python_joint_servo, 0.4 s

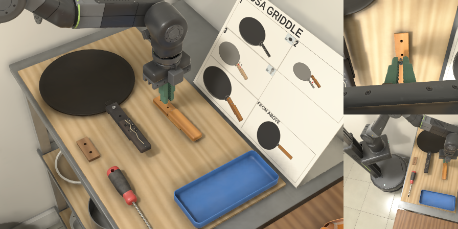R joints 31 53 55 0 73 -100, 575 -391 64, -1 0 -100, 93 -36 -1, 8. Torso joints 418. Camera -215 -880 996, 58 35 -73, 52 -86 0
arm.servo_j([0.547, 0.927, 0.952, -0.001, 1.266, -1.749])
arm.gripper.move(0.008)
torso.move(0.418)

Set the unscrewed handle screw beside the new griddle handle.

arm.servo_j([0.547, 0.939, 0.950, -0.002, 1.253, -1.752])
arm.gripper.move(0.000)
